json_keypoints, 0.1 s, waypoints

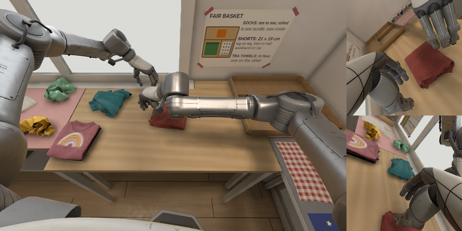R 547 179 973, 4 9 -99, 45 89 10, 40, tips 14 23 134, 25 79 136, 7 79 136, -11 79 132. L 708 238 973, 0 0 -100, 5 100 0, 40, tips 14 -23 134, 25 -79 135, 6 -79 135, -11 -79 131. Base. Head 9 52. Camera 132 13 1490, 61 9 -79, 15 -99 0
{"right": {"points": [542.0, 168.5, 1092.6, 533.8, 152.9, 970.1, 560.7, 206.1, 976.2], "thumb": [14.0, 22.6, 134.0], "index": [24.6, 78.9, 135.7], "middle": [6.5, 78.7, 135.6], "ring": [-11.4, 79.2, 131.5]}, "left": {"points": [708.0, 237.9, 1092.9, 709.5, 268.0, 973.0, 706.7, 208.3, 972.8], "thumb": [14.0, -22.7, 133.9], "index": [25.0, -78.7, 135.0], "middle": [6.4, -78.6, 135.3], "ring": [-11.4, -79.0, 131.3]}, "base": [0.0, 0.0, 0.000], "head": [0.150, 0.900]}

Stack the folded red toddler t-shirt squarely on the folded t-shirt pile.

{"right": {"points": [540.0, 165.7, 1097.6, 531.5, 148.9, 975.4, 558.5, 202.3, 980.9], "thumb": [14.4, 22.2, 134.1], "index": [24.6, 79.1, 135.8], "middle": [6.5, 79.2, 135.7], "ring": [-11.3, 78.2, 131.4]}, "left": {"points": [709.7, 239.1, 1097.6, 710.9, 269.1, 977.6, 708.3, 209.1, 977.6], "thumb": [14.2, -21.9, 133.9], "index": [25.0, -78.6, 135.0], "middle": [6.4, -78.6, 135.5], "ring": [-10.9, -78.8, 131.0]}, "base": [-0.7, -0.2, 0.000], "head": [0.158, 0.901]}
